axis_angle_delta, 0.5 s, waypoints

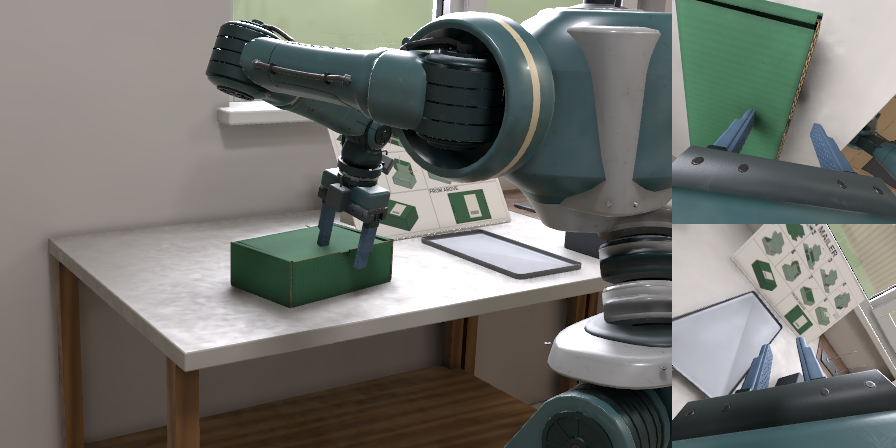R 336 -443 146, 93 -9 -36, 27 -49 83, 34. L 452 2 76, 22 1 -98, -98 -3 -22, 76. Base. Camera -579 1004 465, 70 -67 -23, -69 -73 3

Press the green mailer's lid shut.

right position: -10.2 -4.9 -0.4; rotation: -0.99 -0.04 0.10 14.4
left position: 0.0 0.0 0.0; rotation: 0.40 0.90 0.15 0.2; gripper: 7.6
base: 0.0 0.0 0.0
